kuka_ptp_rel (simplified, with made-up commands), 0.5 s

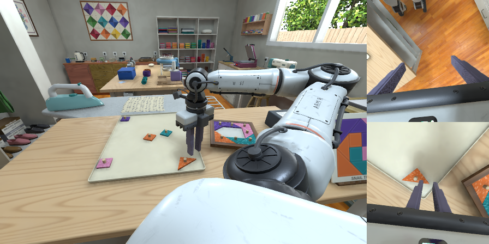R joints 64 121 -60 126 -76 88 39, 225 -492 54, 0 0 -100, -50 -86 0, 26. L joints 146 8 -139 44 151 -111 22, 492 182 362, 0 0 -100, 0 100 0, 128. Torso joints 401. Base. Head -68 30. Camera 104 -84 418, 32 -80 -50, -93 -37 0

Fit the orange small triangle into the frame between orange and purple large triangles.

R: PTP_REL {A1 -2.30, A2 -6.02, A3 2.48, A4 1.99, A5 -1.83, A6 -0.17, A7 7.89}
L: PTP_REL {A1 0.00, A2 0.02, A3 0.00, A4 0.05, A5 0.00, A6 0.04, A7 0.02}
